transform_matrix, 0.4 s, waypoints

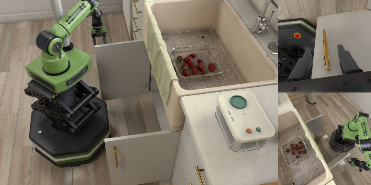R -38 417 590, 19 -15 -97, 64 76 0, 56. Camera 1032 -670 1779, -38 55 -74, 82 57 1
matrix: -0.742 0.644 0.186 -0.038 0.626 0.765 -0.154 0.417 -0.241 0.002 -0.970 0.590; gripper: 0.056

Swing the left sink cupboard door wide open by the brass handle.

matrix: -0.753 0.633 0.179 -0.047 0.622 0.774 -0.120 0.423 -0.214 0.021 -0.977 0.667; gripper: 0.094
